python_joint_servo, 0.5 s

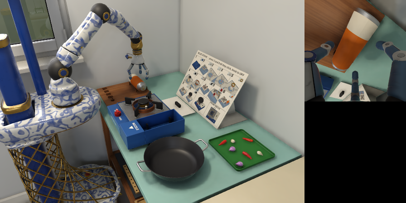R joints -13 43 17 90 -15 49 34, 531 212 91, 0 0 -100, 100 3 0, 104, tips 0 -60 147, 52 30 147, -52 30 147. Torso joints 525. Base. Camera 54 -1198 738, 32 81 -50, 92 -39 -5
arm.servo_j([-0.222, 0.749, 0.292, 1.575, -0.263, 0.857, 0.585])
arm.gripper.move(0.104)
arm.move_thumb(0.000, -0.060, 0.147)
arm.move_index(0.052, 0.030, 0.147)
arm.move_middle(-0.052, 0.030, 0.147)
torso.move(0.525)
base.move(0.000, 0.000, 0.000)

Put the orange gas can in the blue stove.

arm.servo_j([-0.222, 0.834, 0.293, 1.582, -0.315, 0.767, 0.619])
arm.gripper.move(0.081)
arm.move_thumb(0.000, -0.057, 0.147)
arm.move_index(0.040, 0.023, 0.147)
arm.move_middle(-0.038, 0.023, 0.147)
